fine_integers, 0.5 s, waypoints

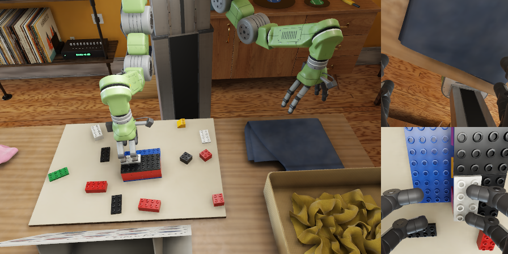R 445 -300 76, 2 0 -100, 99 -12 2, 45, tips 18 -29 131, 18 32 136, -18 32 136, -18 -28 130. L 427 327 143, 0 0 -100, 20 -98 0, 126, tips 18 74 147, 18 -74 147, -18 -74 147, -18 74 147. Base. Camera 1120 -236 824, -69 15 -71, 23 97 -2
44502,-29955,7612,23377,20784,151,4481,1814,-2906,13098,1842,3175,13603,-1842,3248,13581,-1842,-2802,13026,42732,32652,14305,31215,3217,-37,12610,1842,7400,14658,1842,-7408,14653,-1842,-7408,14653,-1842,7407,14654,0,0,0

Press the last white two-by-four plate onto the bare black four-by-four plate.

45017,-22670,8844,19467,24659,-34,4236,1815,-2898,13099,1842,2884,13087,-1842,2890,13062,-1842,-2828,13036,42725,32676,14297,31210,3221,-36,12610,1842,7402,14656,1842,-7409,14653,-1842,-7409,14653,-1842,7410,14652,16,13,4
